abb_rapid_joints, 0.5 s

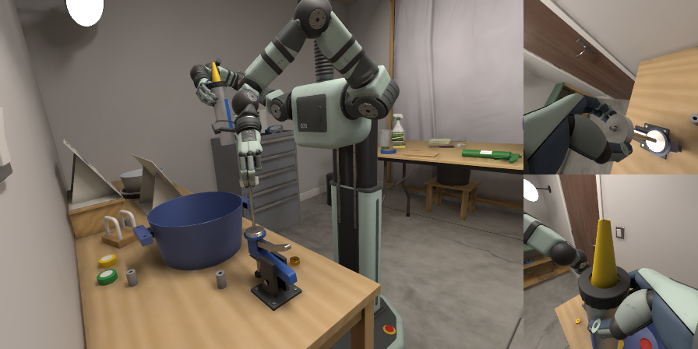R joints 165 62 34 114 17 -49 -13, 402 -151 482, -39 66 -64, 87 50 -1, 46, tips 12 9 104, 17 67 105, 3 68 105, -10 64 102. L joints 138 -2 37 103 66 -19 54, 503 163 274, -1 0 -100, -50 -86 0, 39, tips 12 -13 104, 20 -64 105, 5 -64 105, -8 -36 47. Torso joints 761. Base. Camera 801 684 433, -53 -82 -24, -82 56 -10
T_ROB_R: MoveAbsJ [165.2,62.2,33.6,113.9,16.7,-48.6,-12.7], vmax, fine, tool0;
T_ROB_R: g_MoveTo 46.1;
T_ROB_R: Set_thumb [11.6,9.0,104.4];
T_ROB_R: Set_index [17.3,67.4,105.4];
T_ROB_R: Set_middle [3.1,68.0,105.3];
T_ROB_R: Set_ring [-10.4,64.3,101.8];
T_ROB_L: MoveAbsJ [137.8,-2.1,37.3,103.0,66.3,-19.5,53.7], vmax, fine, tool0;
T_ROB_L: g_MoveTo 39.1;
T_ROB_L: Set_thumb [11.8,-12.5,104.4];
T_ROB_L: Set_index [19.8,-64.4,105.5];
T_ROB_L: Set_middle [5.1,-64.1,104.9];
T_ROB_L: Set_ring [-8.3,-36.3,46.8];
Set_torso [761.4];
Set_base [0.0,0.0,0.0];

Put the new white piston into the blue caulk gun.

T_ROB_R: MoveAbsJ [165.3,62.2,33.6,113.9,16.7,-48.6,-12.7], vmax, fine, tool0;
T_ROB_R: g_MoveTo 31.4;
T_ROB_R: Set_thumb [13.6,32.0,100.4];
T_ROB_R: Set_index [17.4,56.3,104.2];
T_ROB_R: Set_middle [3.3,59.6,103.3];
T_ROB_R: Set_ring [-10.4,61.3,101.8];
T_ROB_L: MoveAbsJ [138.8,-1.9,37.6,103.2,66.6,-20.2,53.3], vmax, fine, tool0;
T_ROB_L: g_MoveTo 43.6;
T_ROB_L: Set_thumb [11.3,-10.2,104.4];
T_ROB_L: Set_index [19.9,-66.7,105.5];
T_ROB_L: Set_middle [5.0,-66.1,105.5];
T_ROB_L: Set_ring [-8.3,-36.3,46.7];
Set_base [-0.1,0.1,0.0];
